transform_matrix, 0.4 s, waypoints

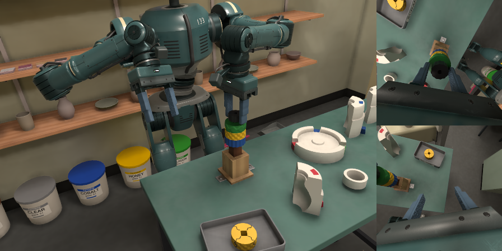R 484 -234 254, 51 0 -86, 37 -90 22, 74. L 512 -33 205, 0 0 -100, -99 -16 0, 47. Base. Camera 1102 -405 580, -81 31 -50, 40 91 -8
right matrix: 0.774 0.371 0.513 0.484 0.433 -0.901 -0.003 -0.234 0.461 0.224 -0.859 0.254; gripper: 0.074
left matrix: 0.163 -0.987 -0.002 0.512 -0.987 -0.163 -0.003 -0.033 0.003 0.003 -1.000 0.205; gripper: 0.047
base: 0.000 0.000 0.000

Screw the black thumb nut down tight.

right matrix: 0.774 0.371 0.513 0.485 0.433 -0.901 -0.003 -0.233 0.461 0.224 -0.858 0.255
left matrix: 0.215 -0.977 0.000 0.512 -0.977 -0.215 -0.006 -0.033 0.006 0.001 -1.000 0.205; gripper: 0.028
